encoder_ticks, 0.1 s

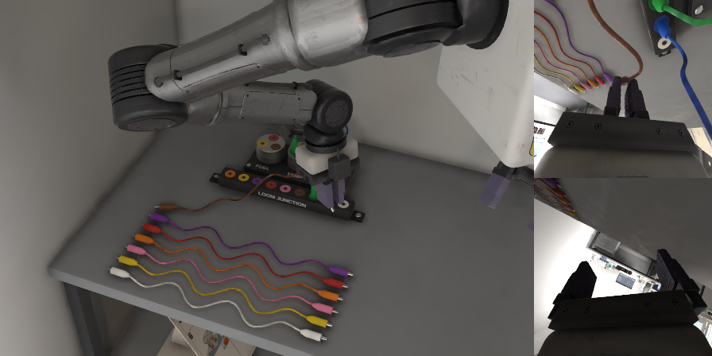R joints -31 5 -15 124 41 -103 33, 126 -67 983, -36 61 -71, -31 -79 -52, 94. L joints 47 46 -99 112 56 -67 86, 289 188 946, -19 -5 -98, 21 -98 1, 11. Torso joints 680. Base. Camera -582 568 1827, 71 -22 -66, -29 -96 0
1693,2102,1883,3457,2511,879,2419,94,2580,2566,918,3321,2689,1280,3026,11,680,0,0,2048

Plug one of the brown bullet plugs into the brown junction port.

1693,2102,1882,3457,2511,879,2419,94,2598,2569,896,3345,2572,1275,2980,0,680,0,0,2048
